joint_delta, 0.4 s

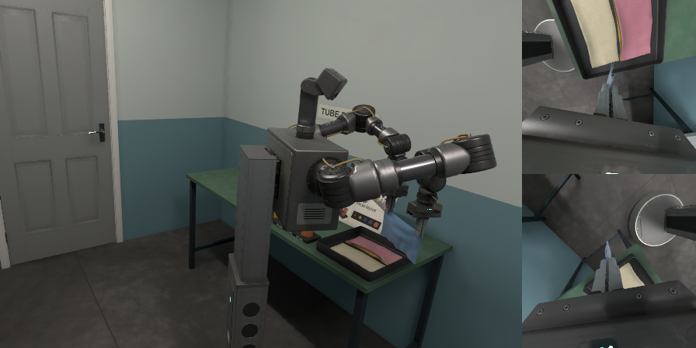R joints 111 16 -112 107 -69 14 92, 490 -117 1080, 0 0 -100, -100 2 0, 2. L joints 110 12 -110 104 -71 15 90, 493 91 1081, 0 0 -100, 100 -3 0, 3. Torso joints 831. Base. Camera -374 -1148 1636, 23 93 -30, 97 -21 7

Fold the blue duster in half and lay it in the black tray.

R500501500502500499500498 L500499500500500500501502 B500500616
